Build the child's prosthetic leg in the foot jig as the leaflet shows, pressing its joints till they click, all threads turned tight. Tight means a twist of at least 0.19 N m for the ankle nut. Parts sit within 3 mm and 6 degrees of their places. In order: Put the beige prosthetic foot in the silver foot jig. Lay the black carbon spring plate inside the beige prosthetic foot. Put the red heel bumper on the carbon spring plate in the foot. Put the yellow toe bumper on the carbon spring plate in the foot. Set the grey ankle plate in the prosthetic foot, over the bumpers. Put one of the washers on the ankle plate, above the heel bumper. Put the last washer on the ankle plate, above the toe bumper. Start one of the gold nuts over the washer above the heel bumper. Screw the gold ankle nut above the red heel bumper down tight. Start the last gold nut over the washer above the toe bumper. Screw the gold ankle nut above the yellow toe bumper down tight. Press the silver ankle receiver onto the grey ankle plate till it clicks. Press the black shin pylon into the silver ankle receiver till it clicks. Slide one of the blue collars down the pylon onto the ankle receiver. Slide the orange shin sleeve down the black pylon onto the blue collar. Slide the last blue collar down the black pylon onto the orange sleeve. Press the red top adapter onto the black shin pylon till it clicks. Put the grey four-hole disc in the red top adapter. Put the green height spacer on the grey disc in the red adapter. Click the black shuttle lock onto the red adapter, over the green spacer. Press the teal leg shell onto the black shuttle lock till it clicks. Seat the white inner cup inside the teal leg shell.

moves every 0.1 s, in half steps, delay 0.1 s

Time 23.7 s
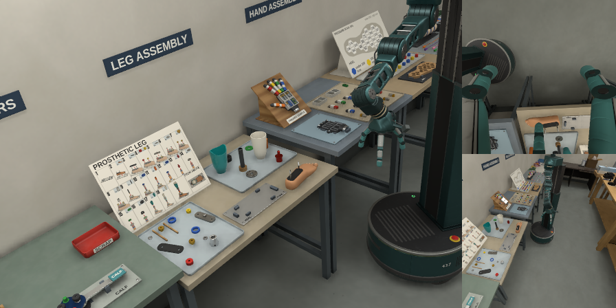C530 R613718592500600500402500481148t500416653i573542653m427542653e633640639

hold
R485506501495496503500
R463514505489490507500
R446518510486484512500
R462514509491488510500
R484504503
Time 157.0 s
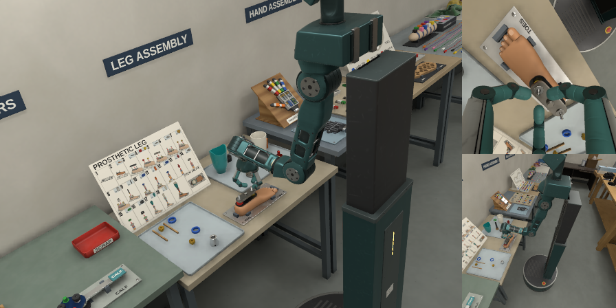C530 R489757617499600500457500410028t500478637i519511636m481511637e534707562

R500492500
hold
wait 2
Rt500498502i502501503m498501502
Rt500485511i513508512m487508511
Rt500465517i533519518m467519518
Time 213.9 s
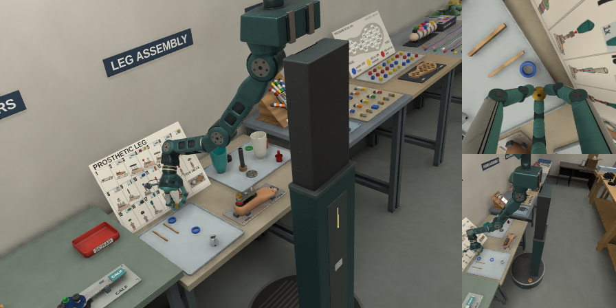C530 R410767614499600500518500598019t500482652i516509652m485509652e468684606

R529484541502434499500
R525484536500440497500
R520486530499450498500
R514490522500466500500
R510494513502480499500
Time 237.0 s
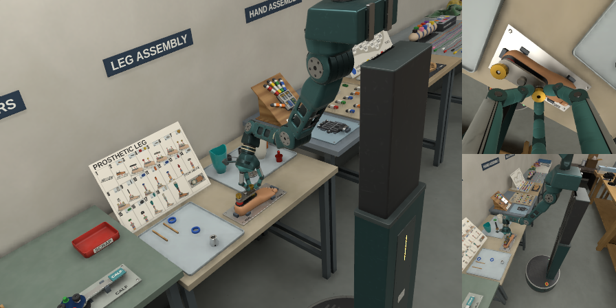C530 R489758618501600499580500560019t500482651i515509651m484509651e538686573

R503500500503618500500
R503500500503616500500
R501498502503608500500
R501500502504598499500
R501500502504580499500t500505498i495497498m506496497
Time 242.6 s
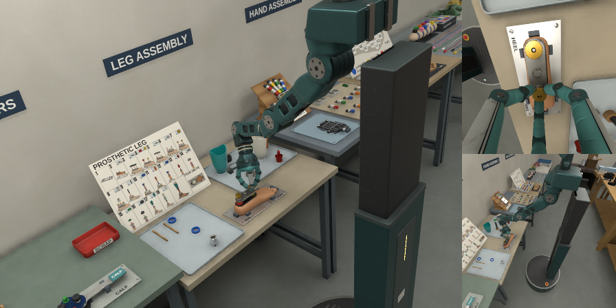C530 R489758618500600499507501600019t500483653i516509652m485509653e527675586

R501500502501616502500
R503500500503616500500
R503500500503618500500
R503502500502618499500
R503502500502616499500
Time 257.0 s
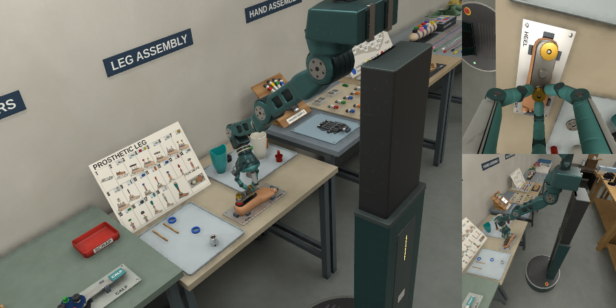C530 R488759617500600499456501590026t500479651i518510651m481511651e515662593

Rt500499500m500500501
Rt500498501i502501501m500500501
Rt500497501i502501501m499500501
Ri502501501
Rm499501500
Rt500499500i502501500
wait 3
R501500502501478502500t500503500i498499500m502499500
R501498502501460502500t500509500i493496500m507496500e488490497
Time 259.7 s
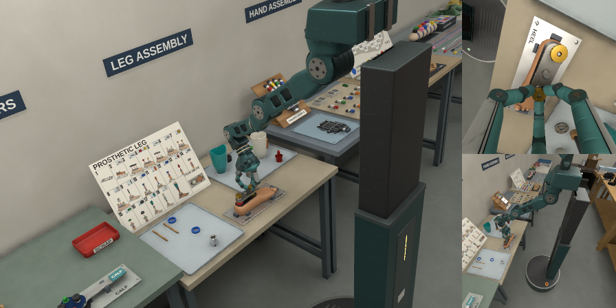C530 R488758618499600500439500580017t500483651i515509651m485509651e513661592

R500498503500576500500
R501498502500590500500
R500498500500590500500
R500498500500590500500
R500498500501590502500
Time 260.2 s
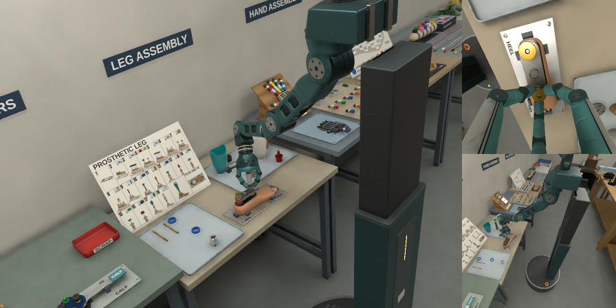C530 R488759618500600500514500599017t500484651i515508651m485509651e526675586

R500498500501590502500
R500496500498588501500
R500496500498574501500
R500498500501558502500
R500498500501538502500
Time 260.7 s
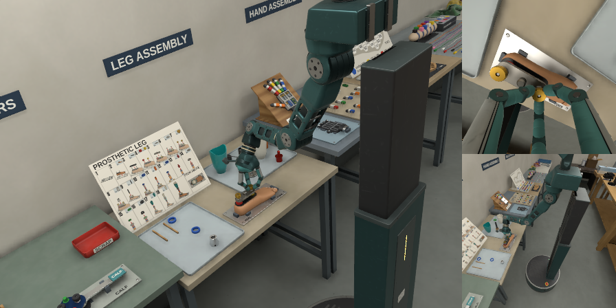C530 R488758618500600500576500564017t500484651i515508651m485509651e537685576

R502498499500524500500
R500498500500520500500
R500498500500518500500
R500496500500518500500m535478468
R500500500500498500500
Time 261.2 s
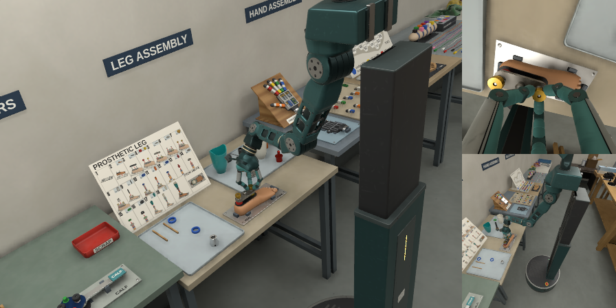C530 R488758618500600499587501549017t500484651i515508651m485509651e539687573

R500500500
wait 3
Rt500523486i472484479m529482478
Rt500508496i489494494m511493494
Rt500499500i500500501m500500501
Rt500499500i501500500m499500500
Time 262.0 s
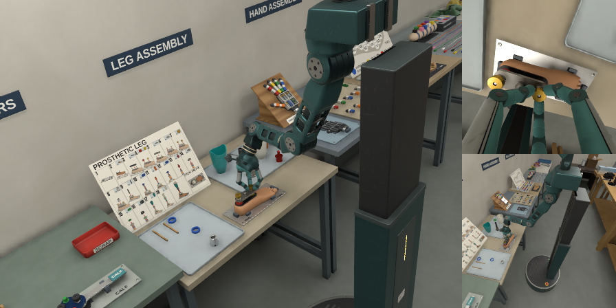C530 R488759618500600500585501553019t500483651i515509651m484509652e538686573

Rt500499500i501501500m499500500
Rt500498500i502501500m500500499
Rt500497500i503501500m499501499
hold
hold
hold
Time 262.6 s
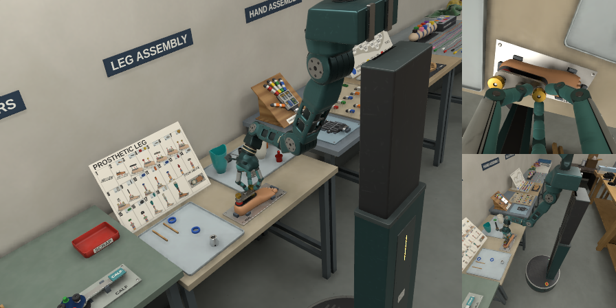C530 R488758618500600500585501553027t500479652i519511652m481511652e538686573

Rt500501500
hold
Rt500499500m499500500
Rt500498500i501501500m499501500
Rt500497501m498501501
Ri502501501
hold
hold
R502502499
hold
Rt500499500
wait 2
Rt500505500i494497500m505497500
Rt500511500i490494500m510494500
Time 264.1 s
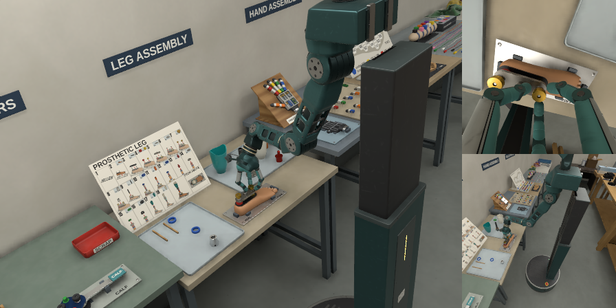C530 R489759618500600500585501553031t500476652i521512653m479512653e539686573

Rt500512500i489494500m511494500
Rt500503498i494497497m505497497
Rt500515490i478487484m521488484
Rt500527481i465480468m535480469
Rt500532477i460477461m539477463
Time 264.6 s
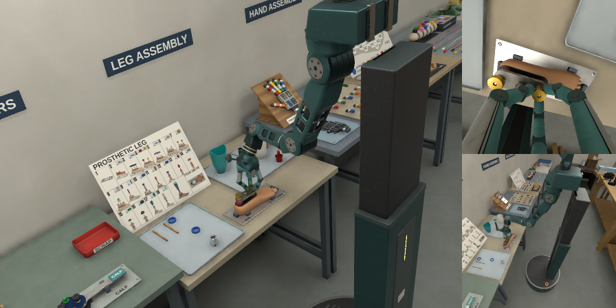C530 R489759618500600500585501553018t500483652i515509653m485509652e539686573

Rt500531478i461478463m538478465
Ri462478464
Rt500530479
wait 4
R500494500
hold
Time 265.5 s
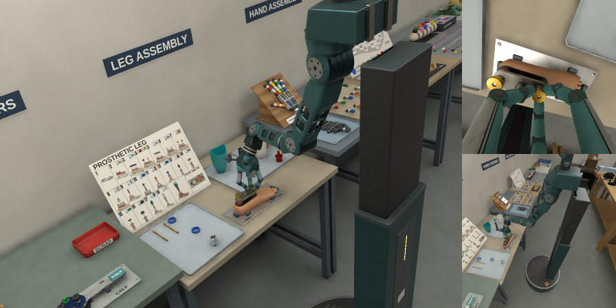C530 R488759618500600499585500553017t500484651i515508652m485509651e538686573

R500494500
hold
hold
R500496500500512500500
R500496500500524500500
R500496500500530500500
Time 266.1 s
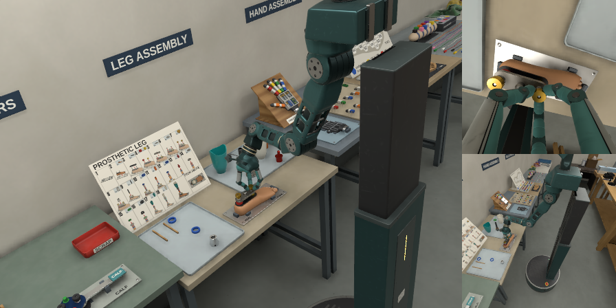C530 R488759618500600499588500548017t500484651i515508652m485509651e539687572

R500496500500530500500
R502500499500494500500
hold
R500498500
hold
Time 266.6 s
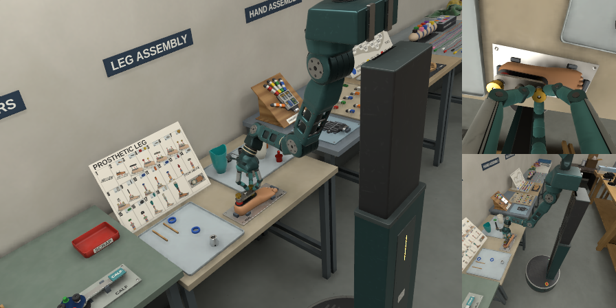C530 R489759618500600499590500544017t500484651i515508652m485509651e539687572

hold
R500496500500512500500
R500496500500524500500
R500496500500526500500
R500496497500526500500
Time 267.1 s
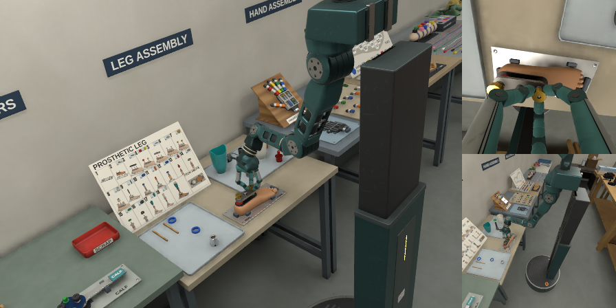C530 R489759618500600499594500534017t500484651i515508652m485509651e541688570

R499496498501524502500
R500496500501520502500
R500498500500512500500
R500498500500506500500
hold
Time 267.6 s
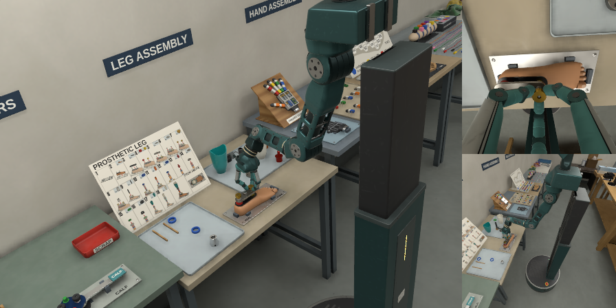C530 R488759618500600500598500520017t500484651i515508652m485509651e542689567

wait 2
Rt500516491i477487485m522487485
Rt500499500i499500500m501500500
Ri501500500m499500500
Rt500499500i501500500m499501500
Rt500499499i501501499m499500499
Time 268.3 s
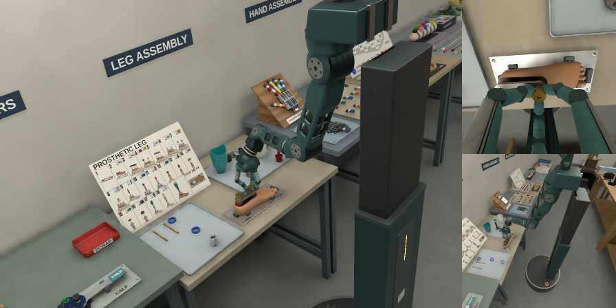C530 R488759618500600500598500519023t500481651i517510653m482510652e542689567

Rt500498499i501501499m499501499
Rt500497499i502501499m498501499
Rt500498500
Ri503501500m499501500
Rt500499502m499501501
Rt500498502i502501501
Rm499501501
hold
Rt500499500
hold
R500502500
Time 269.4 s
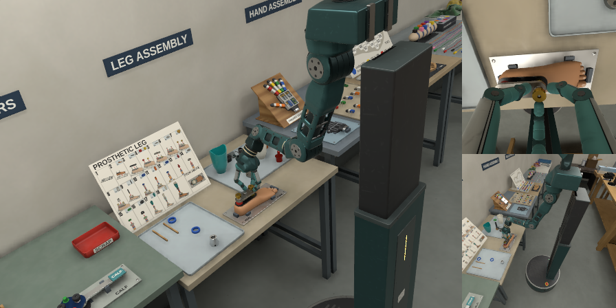C530 R488759618500600499598500518032t500476652i521512653m479512652e542689567

hold
hold
hold
R500482500
R500466497t500497500i502501500m497502500
R496462491500498500500t500494500i505503500m495503500
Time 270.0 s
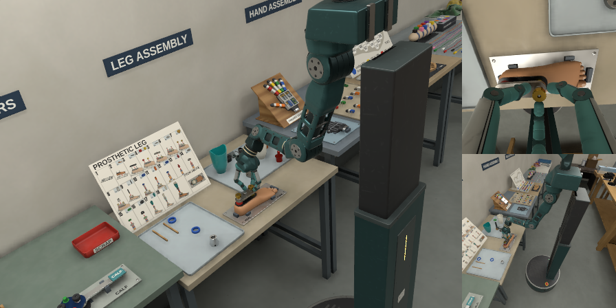C530 R488756618500600500598500518032t500475652i521512653m479512653e542690566

R487466480500492500500
R469478459500484500500
R452492436499476498500
R444502422500470500500
R442506416500468500500
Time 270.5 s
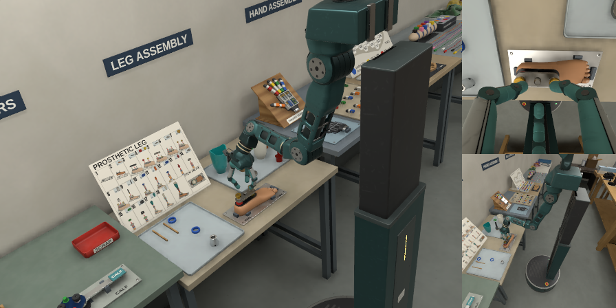C530 R480750607500600500595500532043t500470652i526515653m474515653e540691562

R440510415500468500500
R439514416498468501500
R439518416498468501500
R439524419498468501500
R441532419498468501500
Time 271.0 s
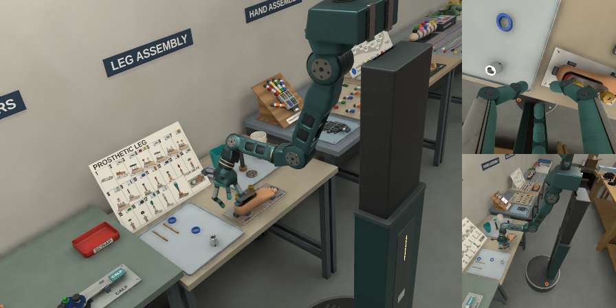C530 R464754583500600500580500560044t500470652i526515653m474515653e532689558

R444536422500468503500
R451538432501470502500
R459534443500474500500
R470524460498482501500
R482514476498490501500
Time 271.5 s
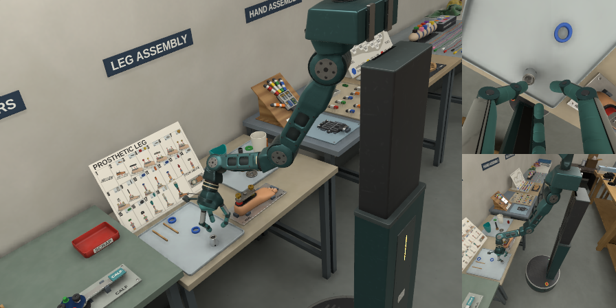C530 R450764565501600500561499579044t500470652i526515653m474515653e518683556

R493506490
R499502498
hold
hold
hold
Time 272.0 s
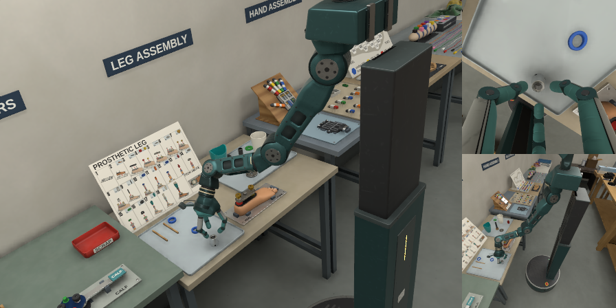C530 R449765563500600500559500581044t500470652i526515653m474515653e517682556

R502510499
R500522497500498500500
R500530497
R502534499
R500530500
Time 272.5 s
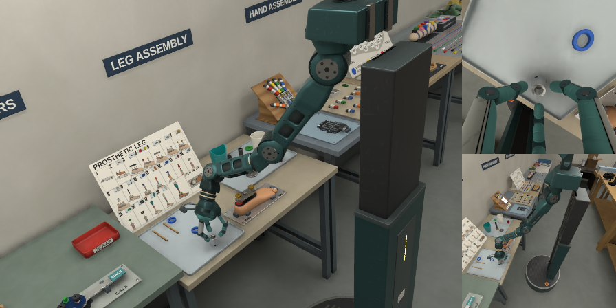C530 R449772562500600500558500581044t500470652i526515653m474515653e512680558

R500520500
R500510500
hold
hold
Rt500503500i497498500m503498500
Rt500508500i492496500m507496500
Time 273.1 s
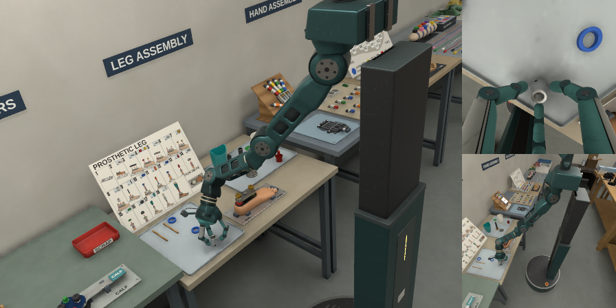C530 R449774562500600500558500581043t500470652i526515653m474515653e509677559

Rt500512500i489494500m511494500
Rt500512500i489494500m511494500
Rt500504500i497498499m503498499
Rt500507496i489494494m510494494
Rt500515491i479488486m520488486
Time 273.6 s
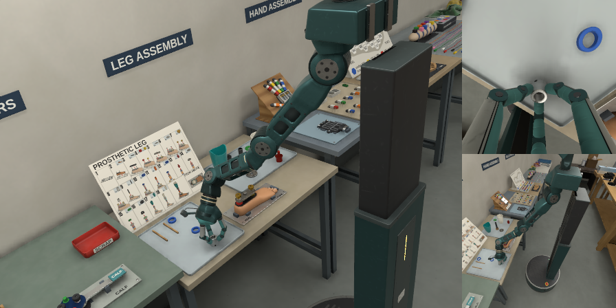C530 R449774562500600500558500581024t500480653i518510653m482510653e509677559

Rt500520488i474485482m526485482
Rm524486484
Rt500519490i475486484
hold
hold
R500484500
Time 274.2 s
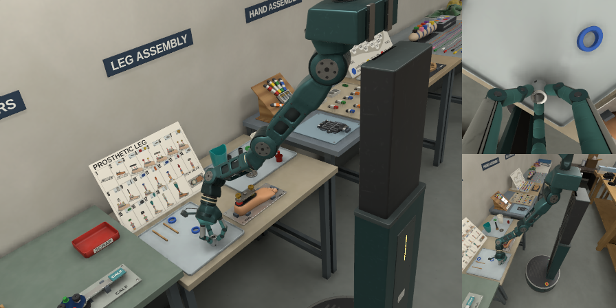C530 R449775562500600500558500581021t500481651i516509652m484509651e509677559

R501470502500496500500
R507464510500486500500
R510462517500474500500
R515462526500458500500
R519462536501444502500
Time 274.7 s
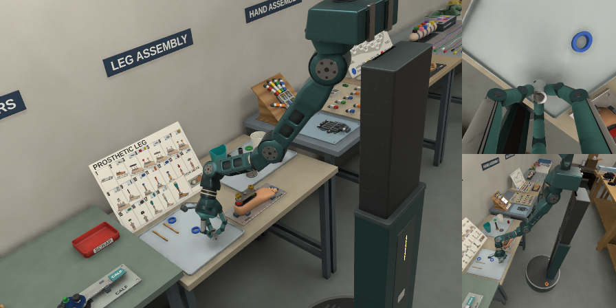C530 R451766565500600500545500589021t500481651i516509652m484509651e515681559

R521460542502438503500
R524458542505438506500
R525460539509438516500
R528466537515442524500
R528472537522446526500
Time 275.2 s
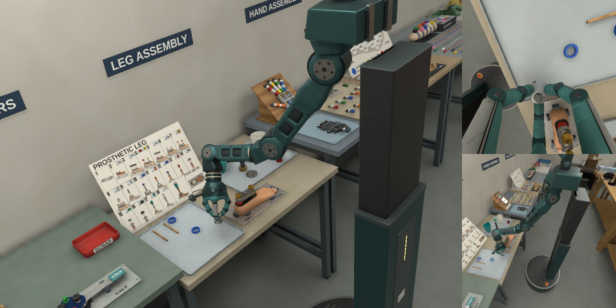C530 R456755576489599504489495599021t500481651i516509652m484509651e520683561

R528474537528446527500
R526476538531448524500
R526478541534448519500
R525478544538448511500
R527478545541448504500
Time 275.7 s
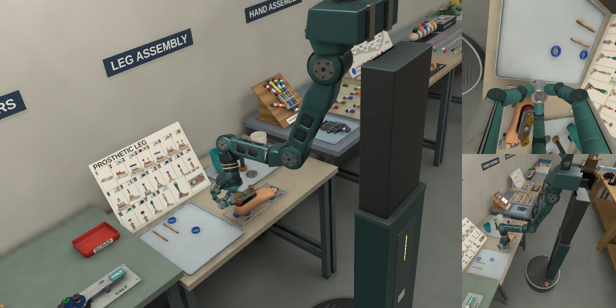C530 R464748587462591518447463576021t500481651i516509652m484509651e534690556

R528482547539446495500
R527486550536446485500
R527492552533446477500
R527496552530446473500
R526502551523446468500
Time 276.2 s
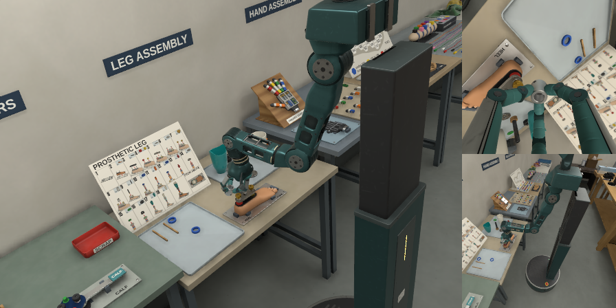C530 R471744601459587527415453525021t500481651i516509652m484509651e536691556

R525508549514448462500
R521510544500452457500
R517510540489458456500
R510508530480468460500
R504504519476480465500
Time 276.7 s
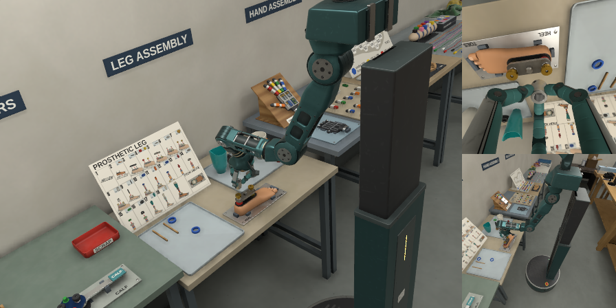C530 R478747613483598514403486481021t500481651i516509652m484509651e523683566

R503500510481488474500
R504500505488494484500
hold
R500498500499500498500
hold
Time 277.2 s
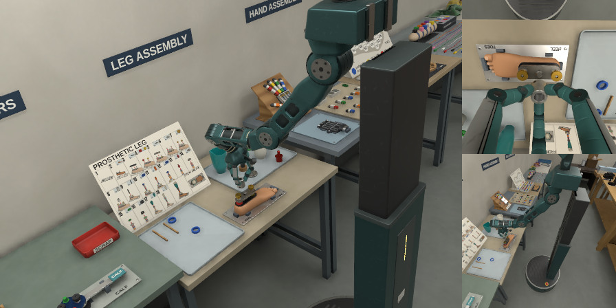C530 R479747615500600500403500474021t500481651i516509652m484509651e515676573

hold
hold
hold
R507508492
R514514485
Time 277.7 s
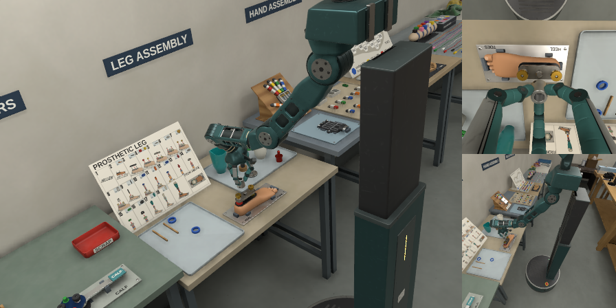C530 R479747615500600500403500474021t500481651i516509652m484509651e515677572

R515518484
R512520486
R508520491
R505518496
R500514500
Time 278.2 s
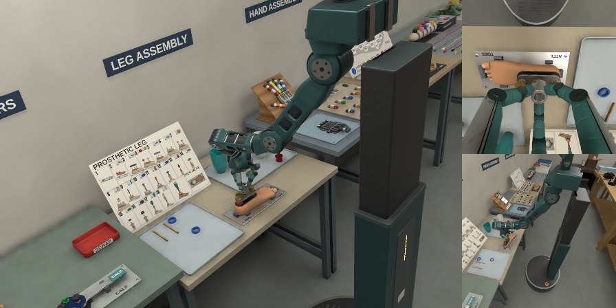C530 R482753611500600500403500474021t500481651i516509652m484509651e518679570

R498510501
R500506500
hold
hold
hold
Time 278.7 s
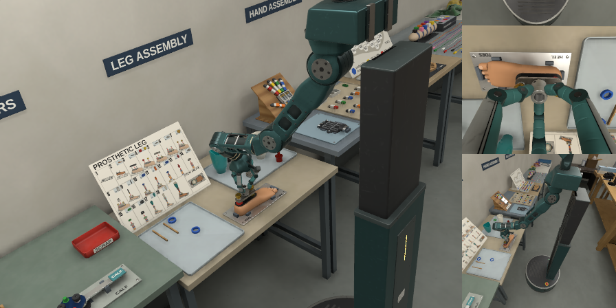C530 R482755611500600500403500474021t500481651i516509652m484509651e517679570

R500506500t500522488i472483480m527484482
R502512499t500525485i468481475m531482477
R502516499i467481474m532482476
R502520496t500526485
R502524496t500525485i468481475
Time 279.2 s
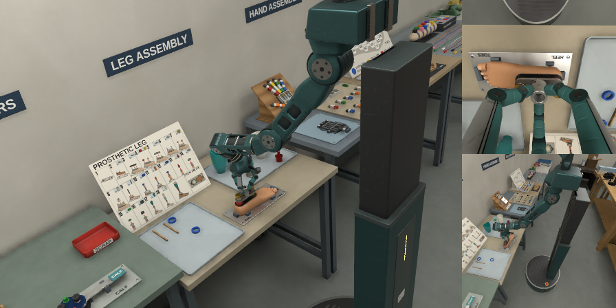C530 R482756611499600501403500474020t500482651i516509651m484509651e517678571

R502530496
hold
hold
hold
R505528496t500533478i461477465m540477464
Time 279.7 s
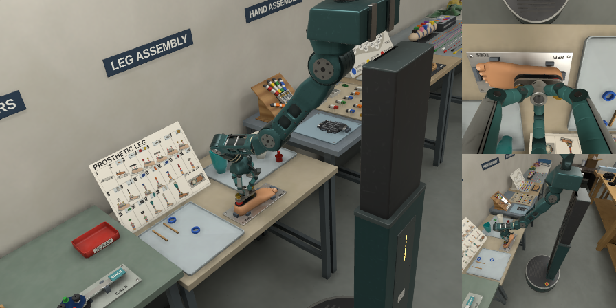C530 R482757611499600501403499474020t500482651i516509650m484509651e516677571

R505532496t500535476i459476462m541476461
Ri459476461m542476460
Rt500535475
hold
hold
R502522496
